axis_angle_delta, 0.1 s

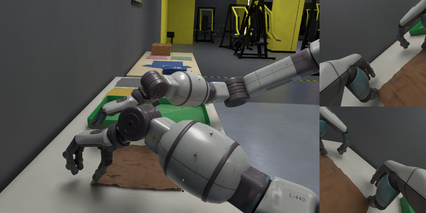R 942 -43 42, 26 8 -96, 93 26 27, 44, tips 20 24 154, 30 88 155, 6 88 155. L 944 189 44, 27 -7 -96, -93 26 -28, 39, tips 21 -28 153, 30 -87 154, 6 -88 155. Base. Camera 701 849 465, 6 -95 -32, -100 -7 2

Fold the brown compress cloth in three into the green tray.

right position: -1.5 0.2 0.6; rotation: -0.22 0.75 -0.62 4.3; gripper: 5.9; thumb: 0.1 -0.7 0.0; index: 0.0 1.0 0.0; middle: 0.0 1.0 0.0
left position: -1.4 -0.4 0.7; rotation: 0.07 0.75 0.66 4.6; gripper: 5.7; thumb: 0.0 1.0 0.0; index: 0.0 -1.0 0.0; middle: 0.0 -1.0 0.0
base: 0.0 0.0 0.0
